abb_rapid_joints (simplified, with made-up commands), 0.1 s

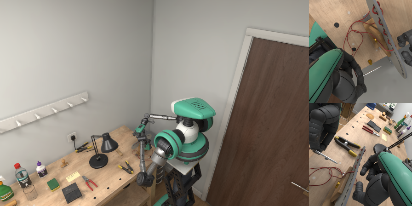R joints 52 18 -58 71 89 -72 -51, 460 32 155, -17 9 -98, 1 100 9, 7, tips 17 31 106, 18 62 108, 7 43 74, -10 40 66, -21 39 60. L joints 4 32 -28 126 50 -84 142, 345 26 175, 16 -92 -36, -1 -37 93, 0, tips 17 -38 106, 19 -51 108, 6 -45 63, -10 -44 56, -22 -42 51. Torso joints 455. Base. Camera -566 968 1406, 58 -62 -52, -72 -70 3
T_ROB_R: MoveAbsJ [52.2,18.1,-58.1,70.8,88.7,-72.2,-50.6], v10, fine, tool0;
T_ROB_R: g_MoveTo 6.6;
T_ROB_R: Set_thumb [17.3,31.3,106.2];
T_ROB_R: Set_index [17.8,62.3,108.1];
T_ROB_R: Set_middle [6.7,43.3,74.0];
T_ROB_R: Set_ring [-9.8,40.4,66.3];
T_ROB_R: Set_little [-21.4,38.7,59.9];
T_ROB_L: MoveAbsJ [4.4,32.4,-27.6,126.4,49.8,-83.7,142.1], v10, fine, tool0;
T_ROB_L: g_MoveTo 0.0;
T_ROB_L: Set_thumb [17.2,-38.4,106.4];
T_ROB_L: Set_index [19.1,-51.2,108.4];
T_ROB_L: Set_middle [6.5,-45.1,62.7];
T_ROB_L: Set_ring [-9.8,-43.7,55.9];
T_ROB_L: Set_little [-22.0,-41.9,50.9];
Set_torso [455.1];
Set_base [0.0,0.0,0.0];

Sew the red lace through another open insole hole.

T_ROB_R: MoveAbsJ [52.1,18.1,-58.1,70.8,88.8,-72.2,-50.6], v10, fine, tool0;
T_ROB_R: g_MoveTo 6.8;
T_ROB_R: Set_thumb [17.3,31.2,106.2];
T_ROB_R: Set_index [17.7,62.1,108.0];
T_ROB_R: Set_middle [6.7,43.4,74.2];
T_ROB_R: Set_ring [-9.8,40.5,66.4];
T_ROB_R: Set_little [-21.2,38.7,59.9];
T_ROB_L: MoveAbsJ [4.1,31.8,-28.4,124.4,48.6,-82.3,141.4], v100, fine, tool0;
T_ROB_L: g_MoveTo 0.1;
T_ROB_L: Set_thumb [21.2,-52.5,97.9];
T_ROB_L: Set_index [22.6,-36.7,96.9];
T_ROB_L: Set_middle [6.5,-45.1,62.9];
T_ROB_L: Set_ring [-10.3,-43.2,55.9];
T_ROB_L: Set_little [-21.7,-41.9,51.2];
Set_base [-0.1,0.1,0.0];
